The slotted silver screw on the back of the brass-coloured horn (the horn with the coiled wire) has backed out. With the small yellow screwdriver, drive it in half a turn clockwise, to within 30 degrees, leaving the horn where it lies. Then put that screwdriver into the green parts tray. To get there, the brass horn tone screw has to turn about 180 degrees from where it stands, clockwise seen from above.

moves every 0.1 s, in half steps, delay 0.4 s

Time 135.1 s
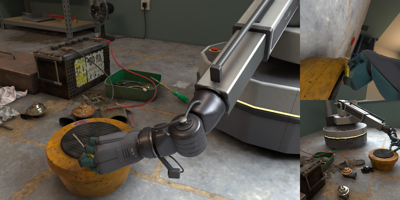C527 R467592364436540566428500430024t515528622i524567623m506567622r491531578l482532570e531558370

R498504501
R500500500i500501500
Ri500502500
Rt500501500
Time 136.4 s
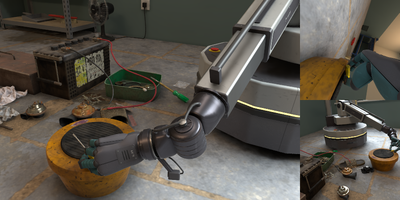C527 R467593364436540566428500430024t515528622i524567623m506567622r491531578l482532570e531559370

hold
hold
hold
hold
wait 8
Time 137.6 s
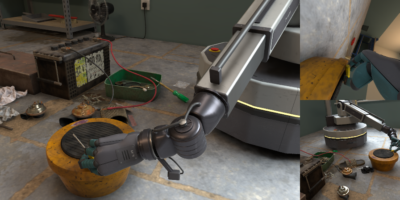C527 R467593364436540566428500430024t515528622i524567623m506567622r491531578l482532570e531559370

hold
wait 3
Rt500504499i500494499m500497500
Rt500506500i500493499m500496500
hold
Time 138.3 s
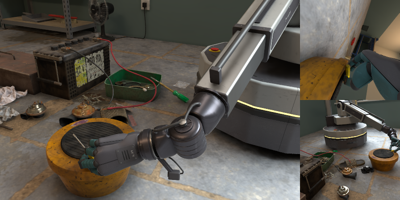C527 R467593364436540566428500430024t515528622i524567623m506567622r491531578l482532570e531559370

Rt500504500m500496500
Rt500504500i500498500m500496501
Rt500504500m500496501
Rt500502500i500498500m500495500
Rt500499500i500502501m500494500
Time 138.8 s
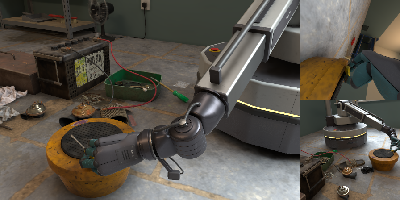C527 R466593364436540566428500430014t515533622i524561622m506563622r491531578l482532570e531559370

Rt501505499i499498500m500497499
Rt502512496i499495499m499496498r500499497l501500498
R498500501t502519493i498491498m499494496r500499496l502499496
Rt501515494i499494498m499494497r500499496
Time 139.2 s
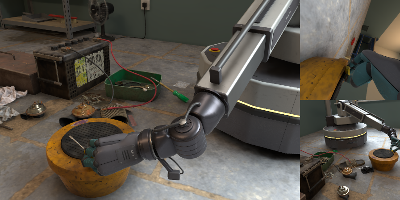C527 R467593364436540566428500430010t515535623i524560622m506559623r491531578l482532570e531559370

Ri499493498r500499496l502499496
Rr500499496l501499496
Rr500499496l501499496
Rt502513495r500499496l501499496
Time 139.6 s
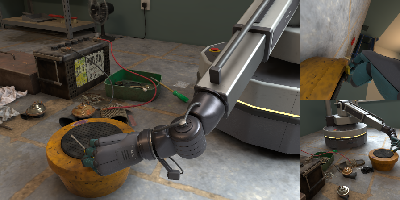C527 R466593364436540566428500430008t515536622i524559622m506558623r491531577l482532568e531559370

Rr500499496l501500497
hold
Rr500499496l500500498
R499492503499502498500
